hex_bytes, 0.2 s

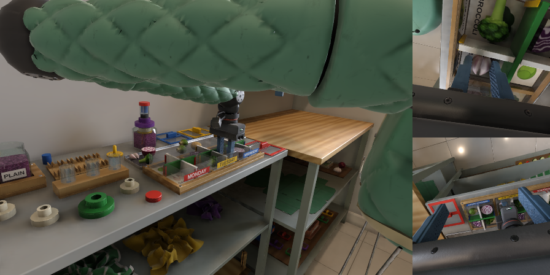R 240 55 687, 0 100 0, -69 0 -73, 110. L 80 291 754, 0 100 -1, -74 0 67, 29. Base. Camera 1164, 2 29 96, 100 -6 0

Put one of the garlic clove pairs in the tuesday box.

8008008008008008000007F67FD805801803824B3F800800800
